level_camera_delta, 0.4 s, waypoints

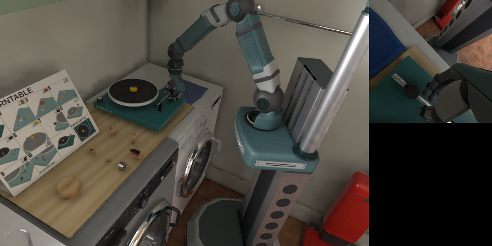R -9 718 1173, -52 82 24, 74 57 -35, 18, tips 15 30 124, 24 63 125, 6 63 126. Base. Camera 1678, 6 60 80, 100 -9 0

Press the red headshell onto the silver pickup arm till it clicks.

R510485496500500500500t500500500i500500500m500501500 B500500500
